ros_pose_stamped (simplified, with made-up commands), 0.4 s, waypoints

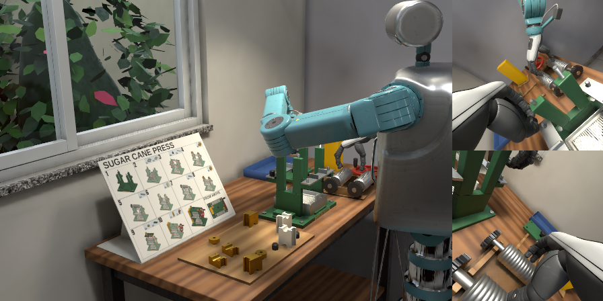R 373 -276 93, -1 0 -100, 100 8 -1, 66, tips 15 6 124, 21 87 125, 4 88 125. L 493 -68 188, 5 1 -100, -1 100 1, 9, tips 16 -36 124, 21 -59 125, 4 -59 125. Base. Camera -343 1433 647, 58 -77 -26, -80 -60 -2
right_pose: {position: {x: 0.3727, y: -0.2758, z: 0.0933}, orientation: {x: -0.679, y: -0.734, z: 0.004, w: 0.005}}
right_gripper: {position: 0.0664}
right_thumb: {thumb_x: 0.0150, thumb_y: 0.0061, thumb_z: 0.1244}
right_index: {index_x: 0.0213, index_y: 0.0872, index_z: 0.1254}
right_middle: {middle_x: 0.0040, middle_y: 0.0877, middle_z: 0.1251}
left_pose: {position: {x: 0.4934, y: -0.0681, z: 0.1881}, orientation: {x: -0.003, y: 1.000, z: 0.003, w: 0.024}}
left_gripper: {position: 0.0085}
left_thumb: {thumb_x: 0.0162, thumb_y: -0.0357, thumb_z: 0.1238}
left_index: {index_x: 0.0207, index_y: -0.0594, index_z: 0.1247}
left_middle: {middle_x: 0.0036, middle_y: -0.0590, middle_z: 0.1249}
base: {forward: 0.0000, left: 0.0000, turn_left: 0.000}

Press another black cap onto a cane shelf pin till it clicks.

right_pose: {position: {x: 0.3726, y: -0.2756, z: 0.0933}, orientation: {x: -0.679, y: -0.734, z: 0.004, w: 0.005}}
right_gripper: {position: 0.0663}
right_thumb: {thumb_x: 0.0154, thumb_y: 0.0057, thumb_z: 0.1244}
right_index: {index_x: 0.0206, index_y: 0.0875, index_z: 0.1251}
right_middle: {middle_x: 0.0041, middle_y: 0.0878, middle_z: 0.1251}
left_pose: {position: {x: 0.4913, y: -0.0721, z: 0.1686}, orientation: {x: -0.003, y: 1.000, z: 0.001, w: 0.026}}
left_gripper: {position: 0.0000}
left_thumb: {thumb_x: 0.0162, thumb_y: -0.0447, thumb_z: 0.1208}
left_index: {index_x: 0.0207, index_y: -0.0534, index_z: 0.1227}
left_middle: {middle_x: 0.0046, middle_y: -0.0551, middle_z: 0.1229}
